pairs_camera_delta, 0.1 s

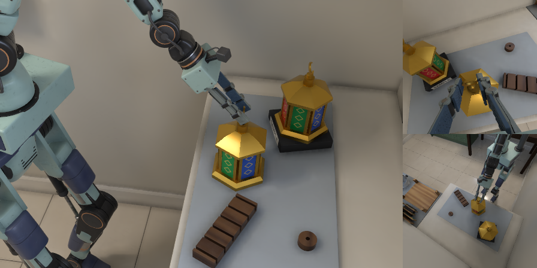R 97 -57 1251, 63 62 48, -15 70 -70, 32. Base. Camera 1073, 0 -71 -71

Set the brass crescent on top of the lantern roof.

position x=-1 y=+3 z=+4 rotation rx=+0.0 ry=+0.1 rz=+0.0 grip=-7 | base forward=+0 left=+0 turn_left=+0.0
